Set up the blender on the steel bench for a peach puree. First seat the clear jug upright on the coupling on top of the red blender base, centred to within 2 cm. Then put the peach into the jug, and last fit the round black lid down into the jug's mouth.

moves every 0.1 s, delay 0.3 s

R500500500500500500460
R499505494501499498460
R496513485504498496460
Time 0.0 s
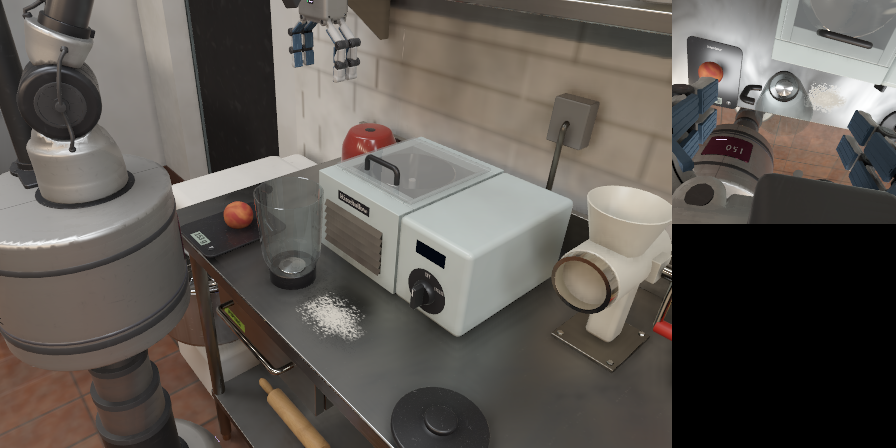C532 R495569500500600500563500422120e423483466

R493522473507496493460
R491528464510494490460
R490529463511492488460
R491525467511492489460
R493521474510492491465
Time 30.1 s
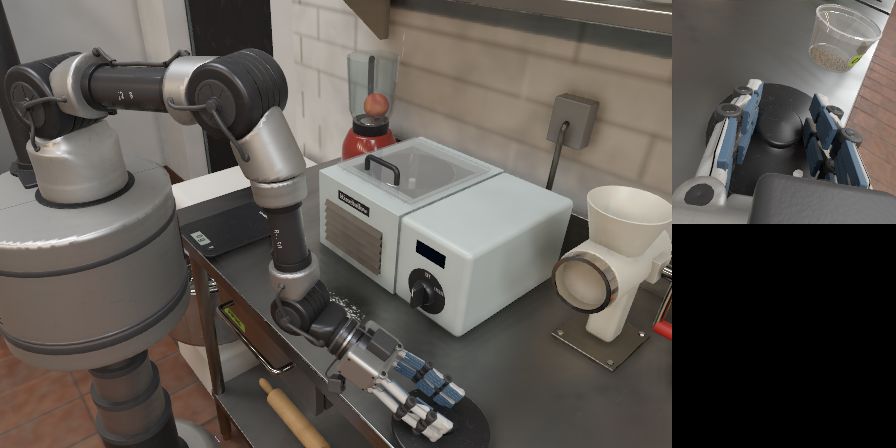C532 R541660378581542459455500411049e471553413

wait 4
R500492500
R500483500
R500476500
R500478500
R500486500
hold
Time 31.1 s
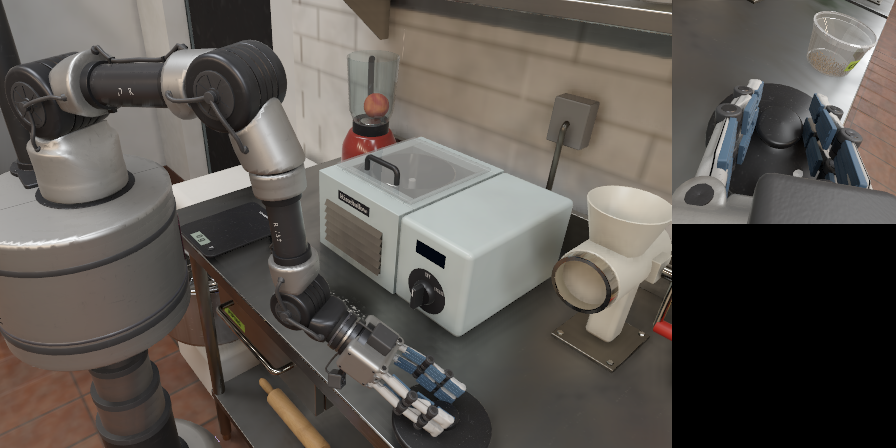C532 R541656378581542459455500411049e471550413

hold
hold
R499487502
R498473506500499500500
R497457514500498500500
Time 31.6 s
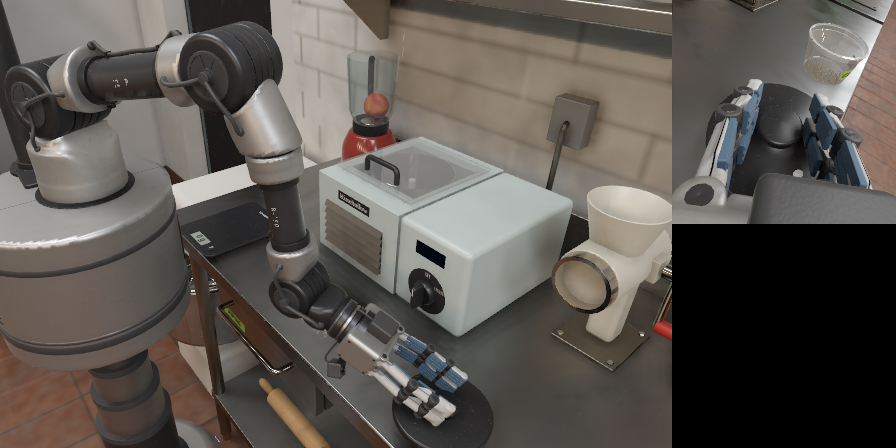C532 R541651379581542459455500411049e470545414

R494451523500496500500
R494449531500495500500
R493450537500495500500
R493453541500494499500
R492455544500493499500
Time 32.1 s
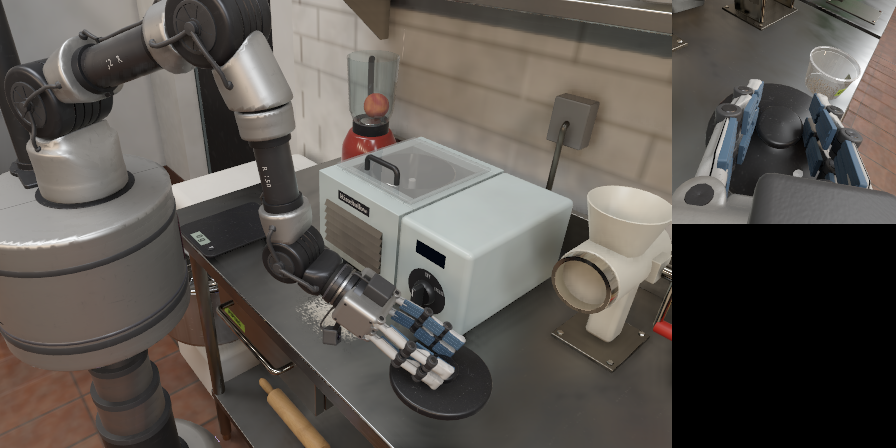C532 R538633386583543463459500409049e465526419

R492458546500492500500
R492460547500492500500
R492462549500491500500
R492463551500490499500
R492465552500490500500
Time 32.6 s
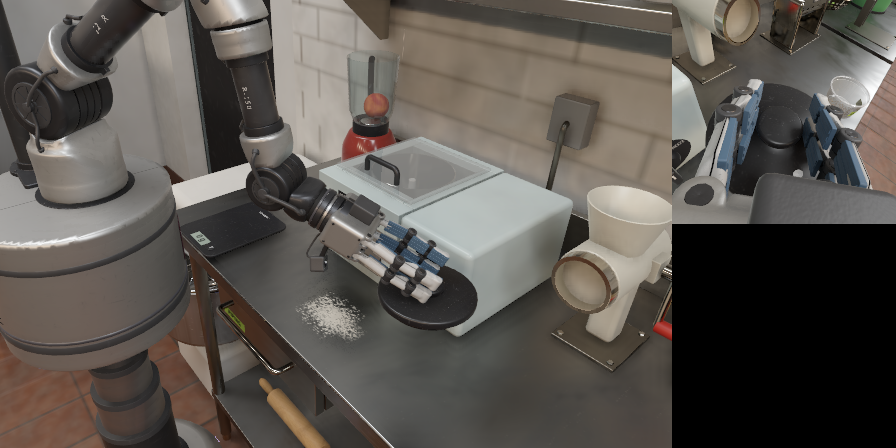C532 R534611407586543472469500405049e455506433

R491467553500490500500
R491468554500489500500
R491468555500488499500
R491470555500488500500
R491472556500488500500
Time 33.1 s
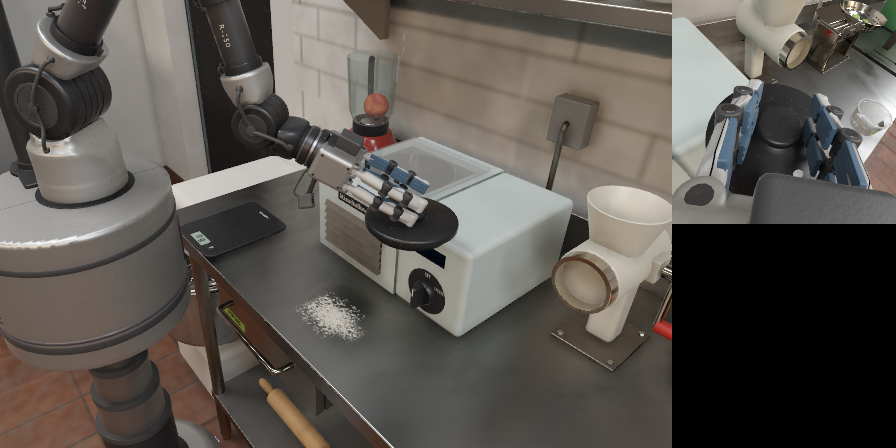C532 R530596429589543485483500401049e444494443

R491473558500487500500
R490474559500487499500
R491475559501487500500
R491477559501487500500
R491478559500486500500
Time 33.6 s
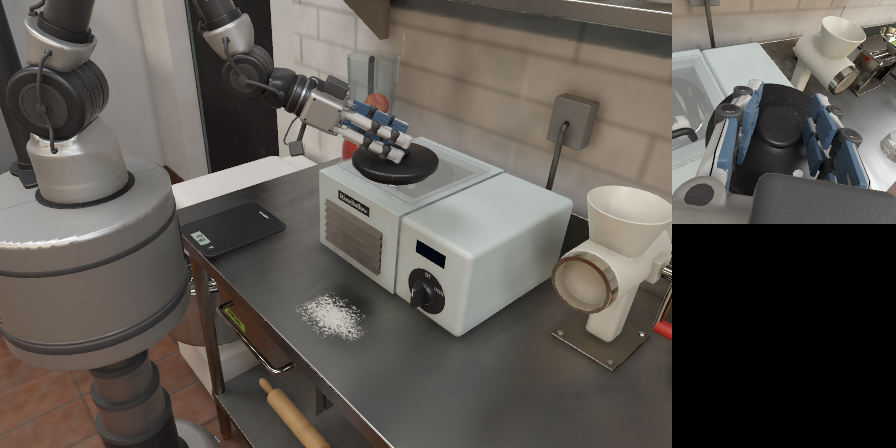C532 R525581459591542504504499400049e425483454

R491480559500486500500
R491481560500486500500
R491482561501486500500
R491484562500486499500
R492485562500486499500
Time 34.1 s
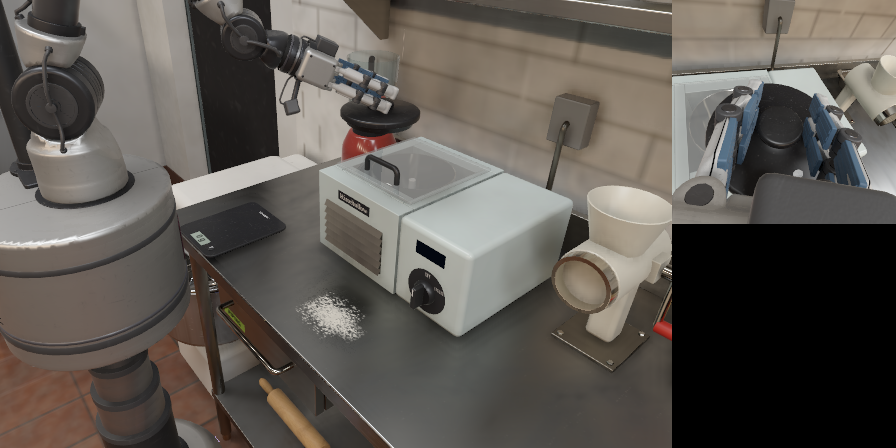C532 R520572484588543521523500403049e416480458

R492487562500487500500
R493488563501487500500
R493490564501487500500
R494492564500487500500
R495494564500488500500
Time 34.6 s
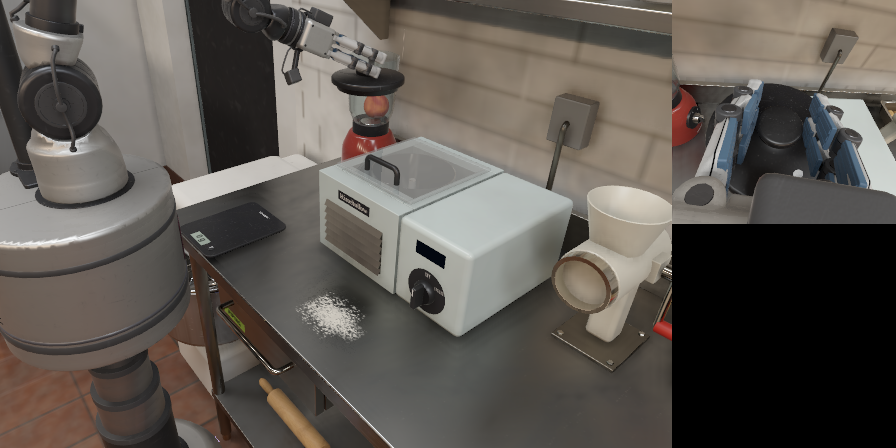C532 R515564516581542541545500411049e412479463

R496496564500489500500
R498498564501489500500
R499500564501490500500
R502503563501491500500
R504505564500492500500
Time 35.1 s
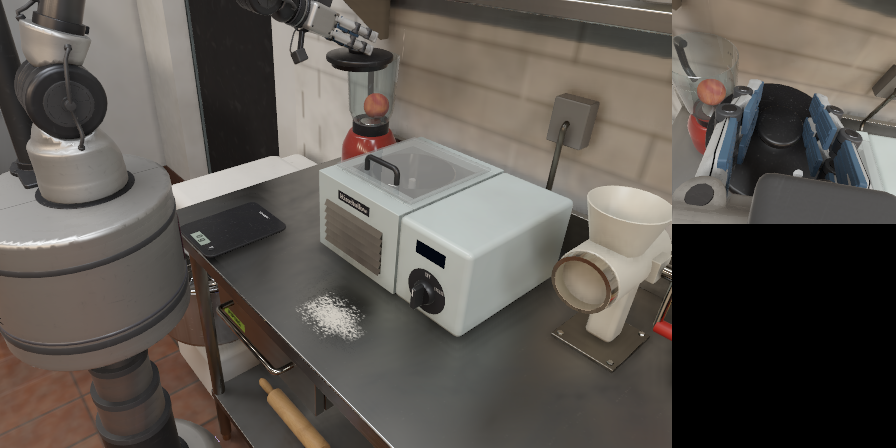C532 R513562547572543555561500421049e417482472

R507507563500492499500
R510508562500493499500
R514509555501495500500
R516508548501496500500
R517508538
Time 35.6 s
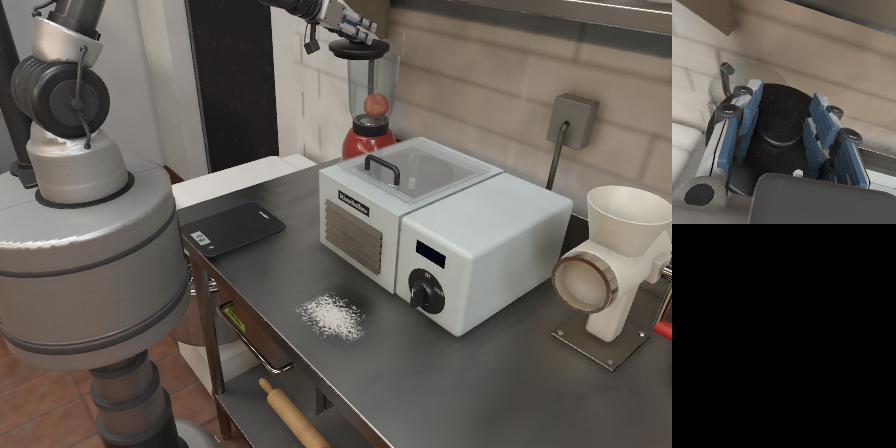C532 R514564574564543563570500429049e424489483

R516507530
R516505524
R515504520500499500500
R510503512
hold
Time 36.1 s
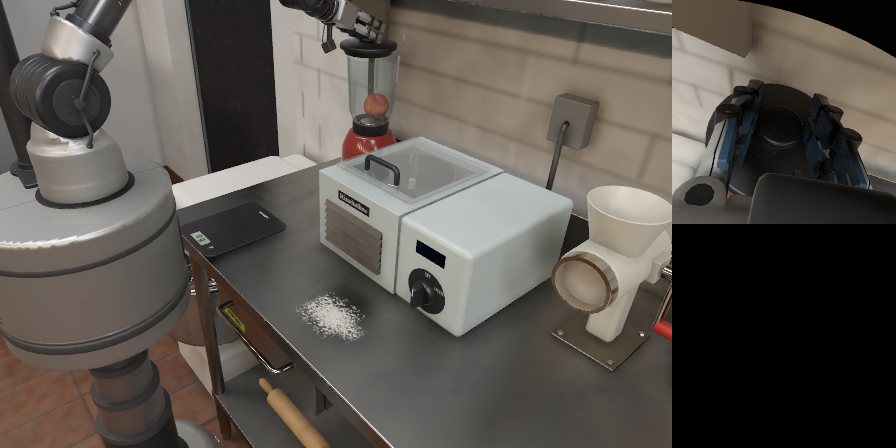C532 R521567594561543567573500432049e433500497

hold
R500499499
hold
R501502500
R499507500
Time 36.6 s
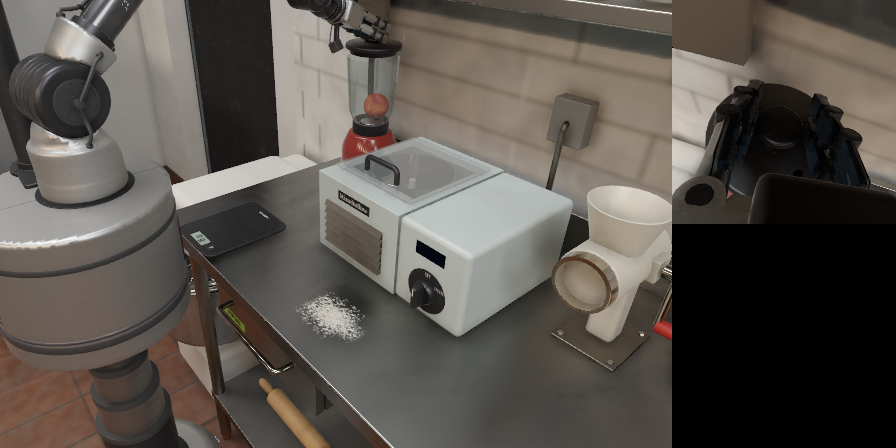C532 R524568598561543567574500433049e436505500

R498510500
R499512501
R500511501
R500511500
R500508499
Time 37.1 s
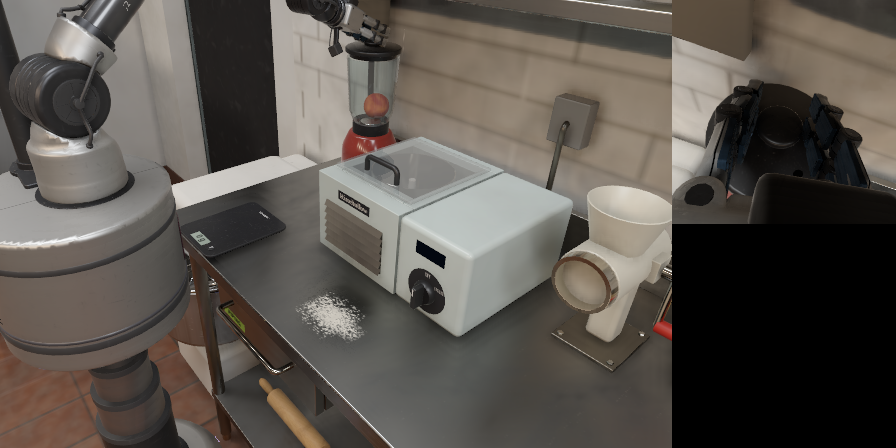C532 R524571598561543567574500433049e436506501

R500504500
R500503500500500500500
hold
hold
R500501500500500500520
R500500500
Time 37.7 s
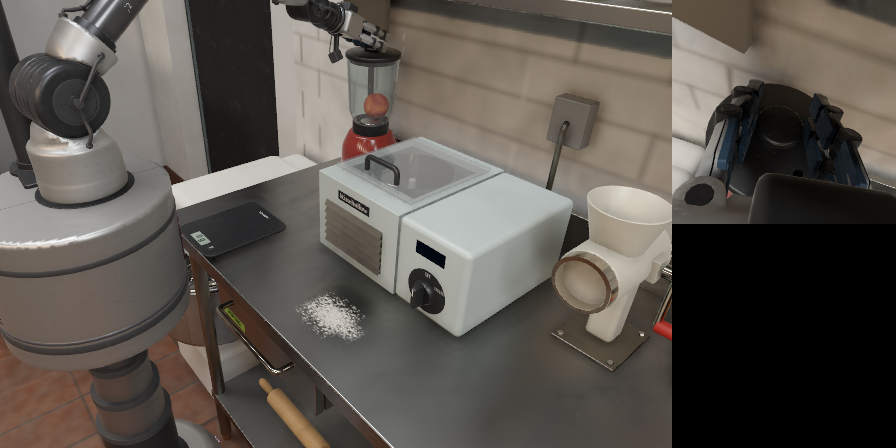C532 R524574598561542567574500433049e437507502

hold
R499498498
R492493491
R483488482
R472483470
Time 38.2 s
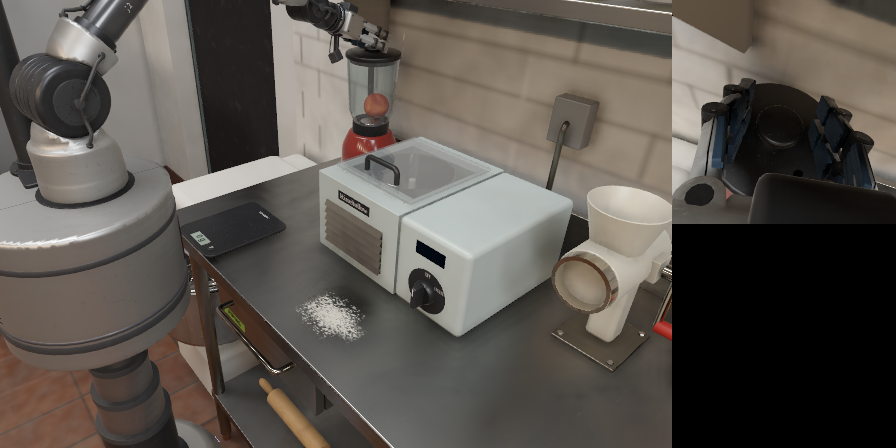C532 R524574598561542567574500433069e437507502

R464483462
R460486457
R460490457
R467493464
R475496474
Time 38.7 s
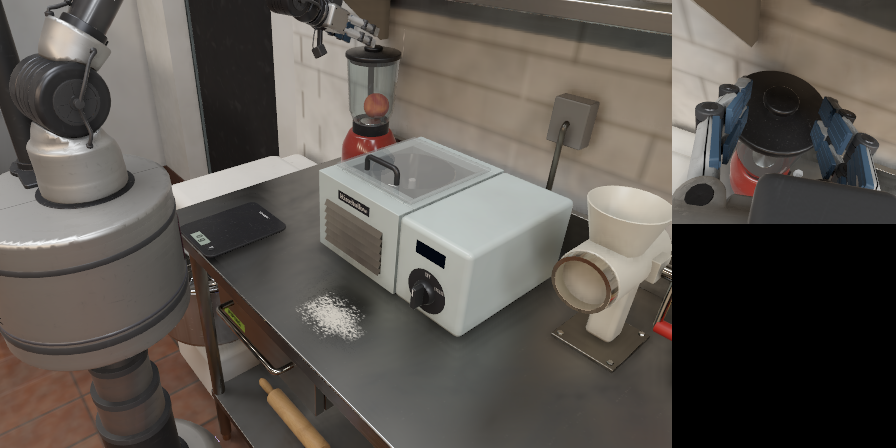C532 R513568586561542567574500433069e430496494

R487499486
hold
hold
hold
hold
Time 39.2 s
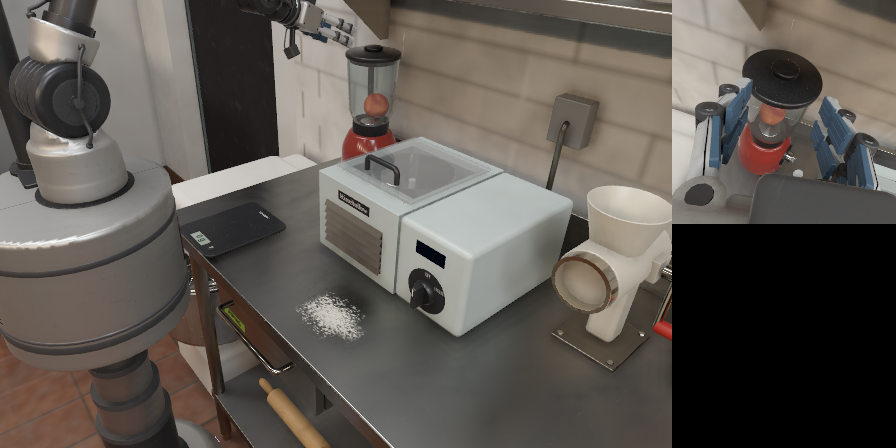C532 R500565572561542567574500433069e419486482

hold
hold
hold
hold
hold
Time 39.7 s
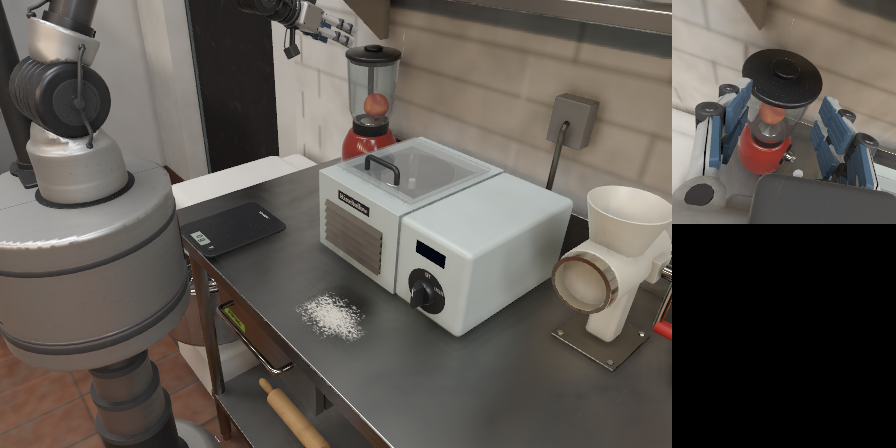C532 R501565572561542567574500433069e419486482

hold
hold
hold
hold
hold
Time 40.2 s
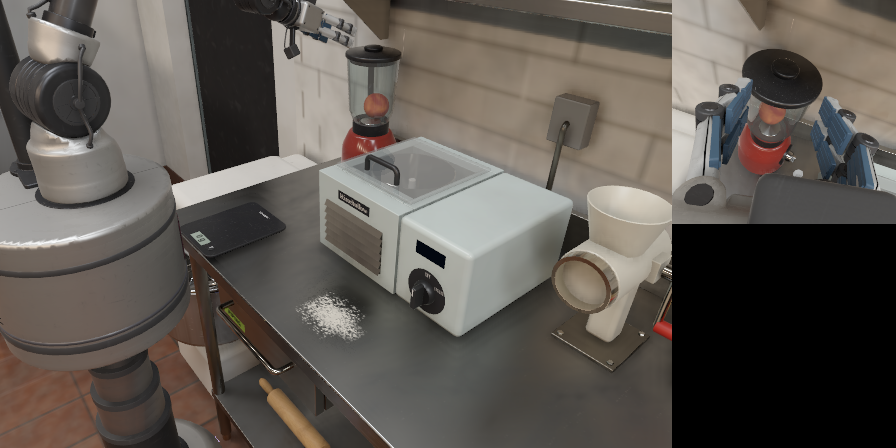C532 R501565572561542567574500433069e419486482

done
